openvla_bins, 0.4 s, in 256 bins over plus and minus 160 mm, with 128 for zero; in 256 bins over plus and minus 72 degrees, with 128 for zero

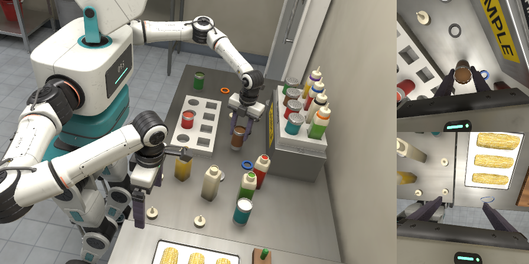R -131 185 868, -11 74 66, -21 63 -75, 128. L 164 9 1321, -10 74 66, 85 41 -33, 49. Base. Camera 1780, 11 -75 -66

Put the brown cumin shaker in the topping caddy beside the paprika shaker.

128 128 128 128 128 128 255 81 69 135 128 128 128 78 128 128 128
